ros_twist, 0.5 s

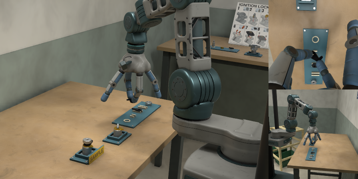R 519 -81 93, 0 -1 -100, 86 -51 1, 20, tips 0 -15 157, 106 0 152, 0 23 158, -97 0 156. Camera -353 1112 594, 56 -77 -31, -80 -60 6

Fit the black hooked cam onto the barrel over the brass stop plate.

twist: {linear: {x: -0.064, y: 0.165, z: 0.002}, angular: {x: 0.01, y: -0.01, z: -0.88}}
gripper: {position: 0.005}
thumb: {thumb_x: 0.000, thumb_y: 0.000, thumb_z: 0.000}
index: {index_x: -0.012, index_y: 0.000, index_z: 0.006}
middle: {middle_x: 0.000, middle_y: 0.000, middle_z: 0.000}
ring: {ring_x: 0.000, ring_y: 0.000, ring_z: 0.000}
